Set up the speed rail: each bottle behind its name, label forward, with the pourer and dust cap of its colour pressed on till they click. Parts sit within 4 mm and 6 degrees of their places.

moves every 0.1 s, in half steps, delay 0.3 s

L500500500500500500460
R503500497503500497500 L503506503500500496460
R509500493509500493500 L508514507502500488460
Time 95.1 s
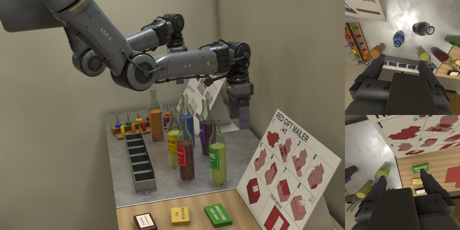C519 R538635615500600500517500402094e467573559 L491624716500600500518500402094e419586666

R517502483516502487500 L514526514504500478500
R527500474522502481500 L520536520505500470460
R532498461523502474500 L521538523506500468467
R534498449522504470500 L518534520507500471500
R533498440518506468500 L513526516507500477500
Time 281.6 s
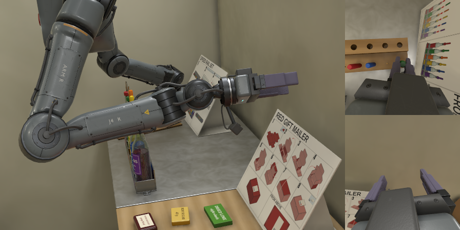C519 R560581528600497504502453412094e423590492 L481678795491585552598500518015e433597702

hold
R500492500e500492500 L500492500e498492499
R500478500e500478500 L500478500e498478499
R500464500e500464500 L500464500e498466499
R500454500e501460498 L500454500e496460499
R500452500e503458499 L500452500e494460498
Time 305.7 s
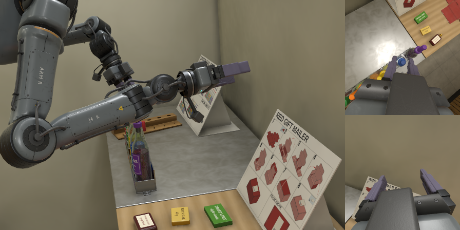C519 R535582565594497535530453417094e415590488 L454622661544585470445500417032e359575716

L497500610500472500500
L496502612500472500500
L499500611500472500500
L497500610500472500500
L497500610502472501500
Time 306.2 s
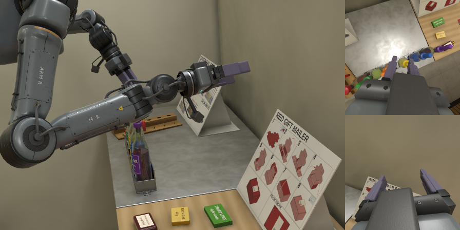C519 R535582565594497535530453417094e415590488 L453620687549585481465499406032e348564721

L495504609502472501500
L497508610500472500500
L495516609500472500500
L495522609502472501500
L494530605501474503500
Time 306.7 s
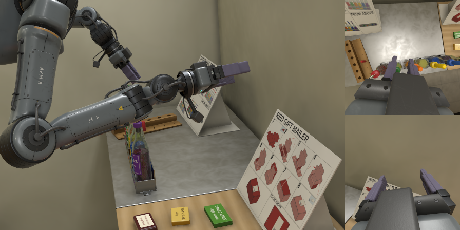C519 R535582565594497535530453417094e415590488 L452620718552585495491500400032e342555724

L497540599500474500500
L495548597500476500500
L494560590502478501500
L496568584502478501500
L497578576499480502500
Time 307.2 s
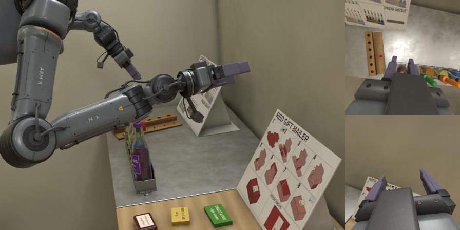C519 R535582565594497535530453417094e415590488 L451627748552585508517499401032e344557723

L497582570500482500500
L499588559502484501500
L497592548502486501500
L499586532502492501500
L500576517502496501500
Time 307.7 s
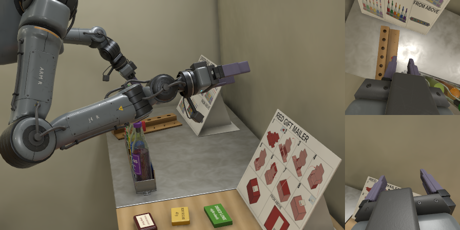C519 R535582565594497535529453417094e415590488 L449647771549586517535499406032e354567721

L501554509
L501534503500498500500
L502516501
L502504501
hold
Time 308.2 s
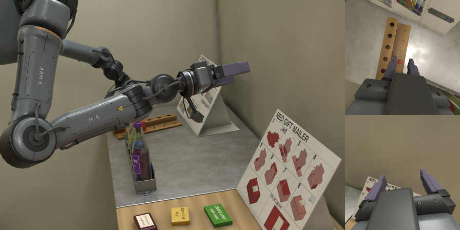C519 R535582565594497535529453417094e415590488 L449668779547586521542500409032e368575717

hold
R500504500 L500504500
R500518500e500518500 L500518500e497516501
R500534500e500536500 L501534498e495534502
R500542500e500544500 L499542497e496544500
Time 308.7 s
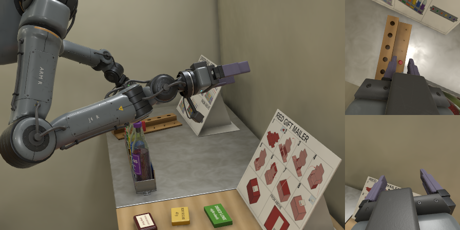C519 R535582565594497535530453417094e415590488 L449670779547586521543500410032e370576716

R500538500e500540500 L500538500e497540501
R500528500e500530500 L499528502e497530501
hold
hold
L502500501
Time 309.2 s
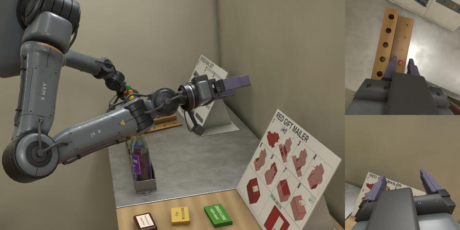C519 R535591565594497535530453417094e415599488 L449680779547586521542500409032e370584716

hold
hold
L498502499503500499500
L498504499503500497500
L498504499
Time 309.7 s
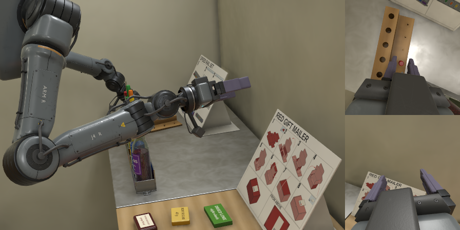C519 R535592565594497535530453417094e415600488 L449680779547586521543500410032e370586716

hold
hold
hold
hold
hold
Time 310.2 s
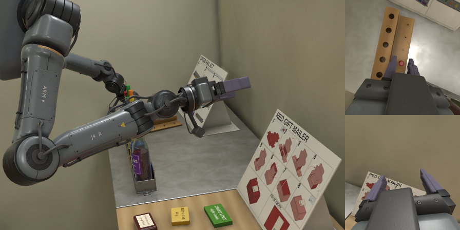C519 R535592565594497535530453417094e415600488 L449681779548585523543500410032e369586716

L500516500
L500532500
L501540498499500497500
L501538498
L500528500
L500518500
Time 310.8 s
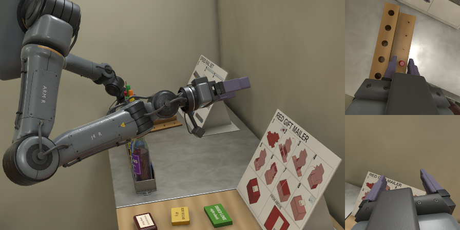C519 R535592565594497535530453417094e415600488 L449685779548585522542500409032e372587715

hold
hold
hold
L500502500500500500468
hold
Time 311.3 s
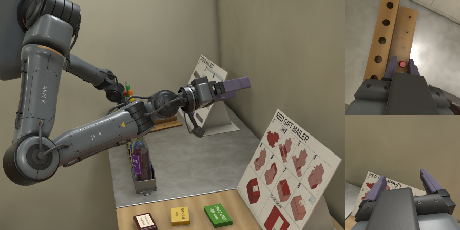C519 R535592565594497535530453417094e415600488 L449691779549584522542499409032e379589713

hold
hold
hold
L500500500
hold
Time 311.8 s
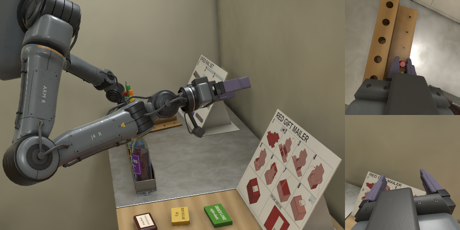C519 R535592565594497535530453417094e415600488 L449691779549584522542499409016e380589713

hold
L500478500
L499450497502500501500
L495422496
L497402490500498500500
L499392480498496499500
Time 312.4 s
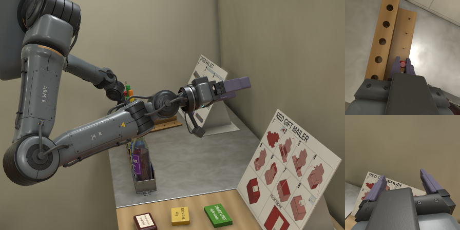C519 R535592565594497535530453417094e415600488 L449687779548585523543500410015e377589713

L496392471498496499500
L493396467500494500500e439454520
L494396466500494500500
L493398461498494499500
L491402456498492499500
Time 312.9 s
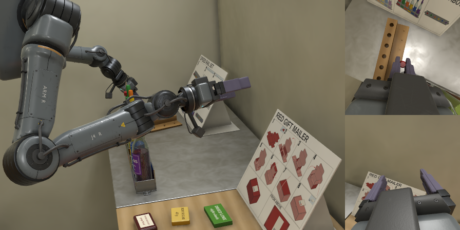C519 R535592565594497535530453417094e415600488 L447660774547585525546501411015e355581718

L489410444498490499500
L487416433498486499500
L485422426499486502500
L485428426499486502500
L485444432498486499500
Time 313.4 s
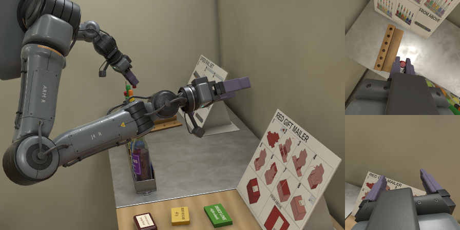C519 R535592565594497535530453417094e415600488 L445633761545584529553500415015e342568722

L487464439498488499500
L491486456498492499500
L495500473500494500500
L498506489
hold
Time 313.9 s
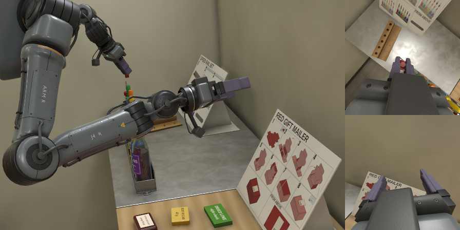C519 R535592565594497535530453417094e415600488 L441618742541584534563500422015e338559724

L500500500
hold
hold
hold
L499504497498500499500
L496506494
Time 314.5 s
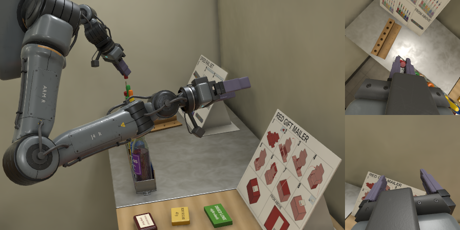C519 R535592565594497535530453417094e415600488 L440619740541584535564501424015e338560724

hold
L498502499
hold
hold
L500502500
L500508500
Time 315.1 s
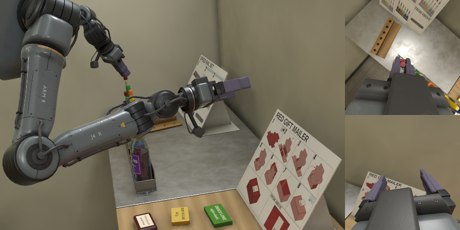C519 R535592565594497535530453417094e415600488 L439619739541585534564500424015e337559724

L500518500
L500532500
L500542500
L500544500
L500542500
L500530500
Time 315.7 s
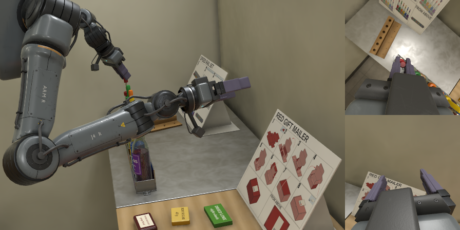C519 R535592565594497535530453417094e415600488 L439624739541585534564500424015e337561723

L499518497
L497520497
L495524496
L496526494
L494528493
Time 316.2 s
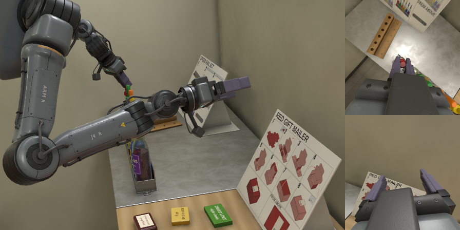C519 R535592565594497535530453417094e415600488 L440631740541584535565500424015e335565721

L494528493
L496528494
hold
hold
hold
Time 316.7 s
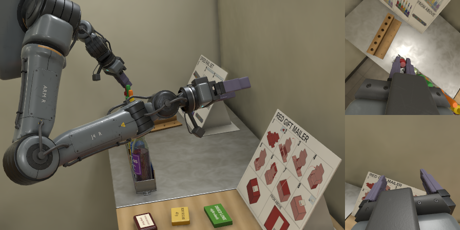C519 R535592566594497535530453417094e415600488 L440632740542584535565500424015e335565721

L499504497499500502513
L499506497499500504517
hold
hold
hold
